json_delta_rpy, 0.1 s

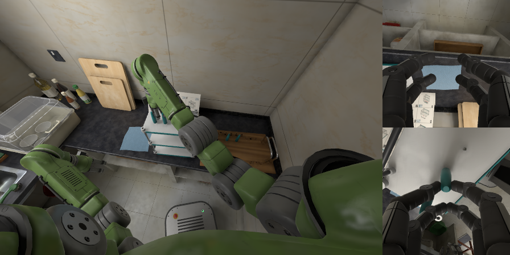R 564 83 396, -1 0 -100, -91 -42 1, 10, tips 18 -13 146, 18 13 146, -18 6 144, -18 -5 144. L 398 434 247, 22 -6 -97, 26 96 0, 32, tips 18 24 146, 18 -24 147, -18 -24 146, -18 24 146. Base. Camera 105 -8 897, 57 -9 -81, -16 -99 0

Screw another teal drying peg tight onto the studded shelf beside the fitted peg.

{"right": {"position": {"x": 3.8, "y": -0.1, "z": 0.0}, "rotation": {"roll": 0.0, "pitch": -0.2, "yaw": -12.5}, "grip": 0.00}}
